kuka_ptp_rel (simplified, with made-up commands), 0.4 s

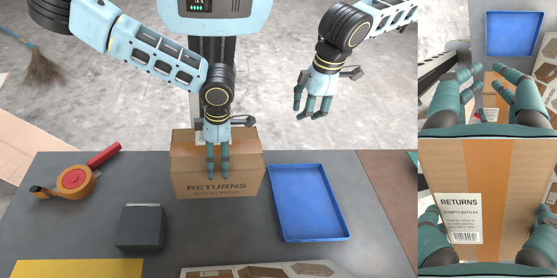R joints 100 11 -118 98 -84 62 -99, 406 3 222, 1 1 -100, 100 4 1, 112, tips 18 -82 121, 19 84 120, -19 84 120, -19 -82 121. L joints 87 74 -90 136 -94 89 64, 343 238 310, 0 1 -100, 100 3 0, 16, tips 19 16 131, 19 -16 131, -19 -16 131, -19 16 131. Torso joints 840. Base. Camera 769 -23 739, -61 1 -79, 1 100 1

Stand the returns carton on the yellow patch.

R: PTP_REL {A1 1.76, A2 1.02, A3 1.49, A4 2.45, A5 1.01, A6 1.49, A7 1.08}
R: SET_ring({ring_x 0.0, ring_y -0.9, ring_z -0.5})
L: PTP_REL {A1 -0.01, A2 -0.04, A3 -0.01, A4 -0.11, A5 0.01, A6 -0.01, A7 -0.07}
L: GRIP(16.5)
